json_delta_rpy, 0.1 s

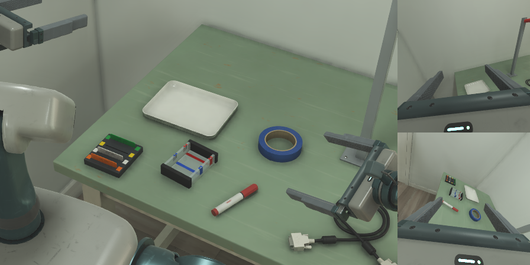R 543 -324 258, 48 79 -38, 85 -31 42, 128. L 632 247 441, 91 -36 -19, -37 -93 0, 128. Camera -416 -389 1148, 72 22 -66, 31 -95 2

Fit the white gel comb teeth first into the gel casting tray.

{"right": {"position": {"x": 2.8, "y": 8.7, "z": -1.9}, "rotation": {"roll": -0.2, "pitch": 0.5, "yaw": 0.0}}}
